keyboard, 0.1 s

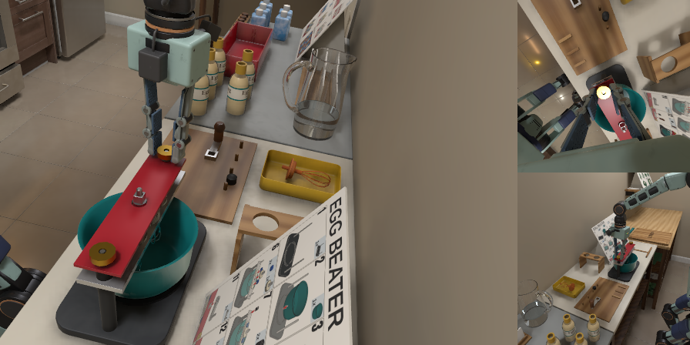R -88 378 557, 0 100 0, 93 0 -36, 29. Base. Camera 1380, 9 59 80, 99 -15 0

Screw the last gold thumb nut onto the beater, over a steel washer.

> e12 x28
